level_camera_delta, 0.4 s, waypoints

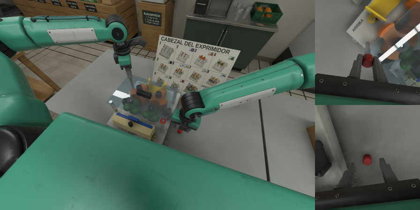R 119 516 197, 1 100 0, 93 -1 -37, 52. L -146 392 445, 0 100 0, 20 0 -98, 23. Base. Camera 1387, 0 84 54, 100 0 0

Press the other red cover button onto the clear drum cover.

R499514498 L499497499500500500477 B500500500
